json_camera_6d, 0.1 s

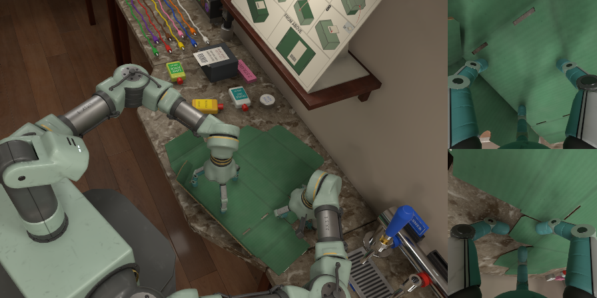R 205 188 1245, -16 39 91, -67 -72 20, 47, tips 0 -32 132, 27 16 133, -27 16 132. L -18 122 1268, -7 64 77, 73 -49 47, 124, tips 0 70 147, 61 -35 147, -60 -35 147. Base. Camera 1075, 7 -63 -77
{"right": {"position": [0.205, 0.188, 1.245], "rotation": [-0.730, 0.574, -0.371, -0.665, -0.721, 0.196], "gripper": 0.047, "thumb": [0.000, -0.032, 0.132], "index": [0.027, 0.016, 0.133], "middle": [-0.027, 0.016, 0.132]}, "left": {"position": [-0.018, 0.122, 1.268], "rotation": [-0.680, -0.595, 0.429, 0.730, -0.492, 0.474], "gripper": 0.124, "thumb": [0.000, 0.070, 0.147], "index": [0.061, -0.035, 0.147], "middle": [-0.060, -0.035, 0.147]}, "base": [0.000, 0.000, 0.000]}

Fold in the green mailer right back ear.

{"right": {"position": [0.198, 0.182, 1.253], "rotation": [-0.730, 0.573, -0.372, -0.665, -0.722, 0.193], "gripper": 0.048, "thumb": [0.000, -0.032, 0.132], "index": [0.028, 0.016, 0.133], "middle": [-0.028, 0.016, 0.133]}, "left": {"position": [-0.020, 0.132, 1.280], "rotation": [-0.682, -0.598, 0.422, 0.728, -0.497, 0.473], "gripper": 0.124, "thumb": [0.000, 0.070, 0.147], "index": [0.058, -0.035, 0.148], "middle": [-0.064, -0.033, 0.147]}, "base": [0.000, 0.000, 0.000]}
